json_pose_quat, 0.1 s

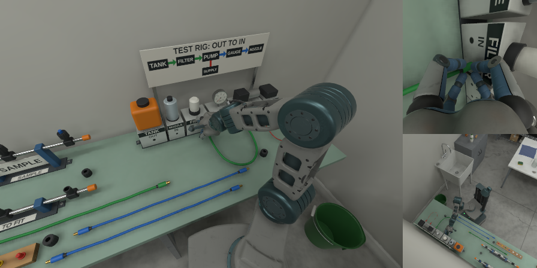R 600 98 61, 64 18 -75, 70 -54 47, 20, tips 0 -24 157, 15 0 154, 0 16 154, -23 0 157. Base. Head -4 47. Camera 20 158 635, 68 -5 -73, -7 -100 0
{"arm": {"position": [0.600, 0.098, 0.061], "rotation": [0.089, 0.807, 0.474, 0.342], "gripper": 0.020, "thumb": [0.000, -0.024, 0.157], "index": [0.015, 0.000, 0.154], "middle": [0.000, 0.016, 0.154], "ring": [-0.023, 0.000, 0.157]}, "base": [0.000, 0.000, 0.000], "head": [-0.066, 0.822]}

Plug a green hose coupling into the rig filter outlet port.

{"arm": {"position": [0.584, 0.094, 0.076], "rotation": [0.089, 0.807, 0.474, 0.340], "gripper": 0.019, "index": [0.014, 0.000, 0.154], "middle": [0.000, 0.013, 0.153]}, "head": [-0.067, 0.821]}
